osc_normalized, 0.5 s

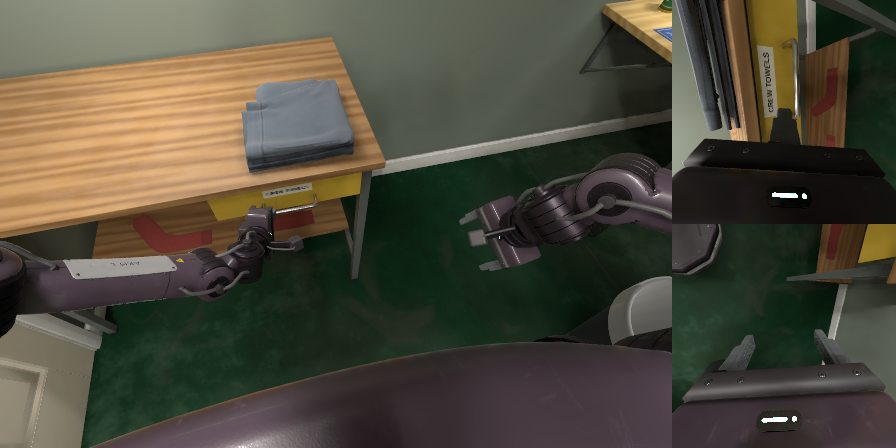R 363 -369 873, 34 4 -94, 93 11 34, 87. L 600 22 779, 82 -27 -51, -48 16 -86, 0. Base. Head -14 57. Camera 122 -19 1445, 52 -13 -84, -25 -97 0

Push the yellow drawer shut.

[0.000, 0.000, 0.000, 0.000, 0.000, 0.000, -0.57, -0.318, 0.165, 0.200, 0.027, 0.090, 0.012, 0.62, 0.000, 0.000, 0.000, 0.000, 0.000]
